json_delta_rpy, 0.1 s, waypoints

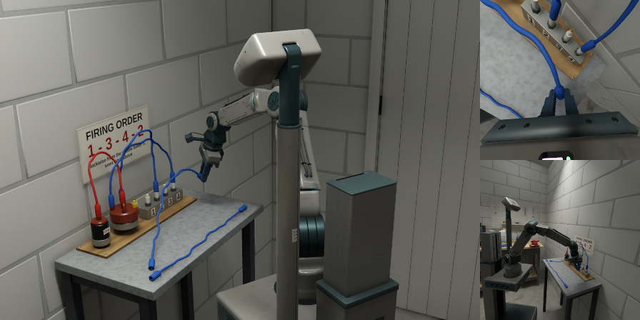R 670 -1 125, 30 16 -94, 94 -23 26, 16. Base. Camera -1043 820 850, 82 -47 -33, -50 -87 -2

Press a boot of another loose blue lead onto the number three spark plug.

{"arm": {"position": {"x": 19.4, "y": 41.8, "z": 16.1}, "rotation": {"roll": 18.6, "pitch": 0.1, "yaw": -11.8}, "grip": 0.00}}
